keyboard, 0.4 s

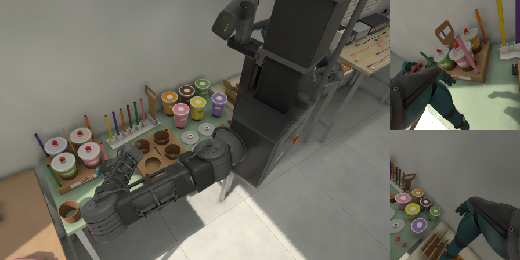R 332 676 1183, 0 100 0, -75 0 66, 96, tips 15 -12 123, 21 106 124, 4 106 125, -13 107 122. L -299 1044 657, -1 100 0, 99 1 -16, 94, tips 15 8 124, 24 -101 126, 6 -101 125, -10 -41 66. Base. Camera 1151, 4 74 67, 100 -6 0

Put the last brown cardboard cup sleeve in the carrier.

L> a70 f1 s68 q3 x1
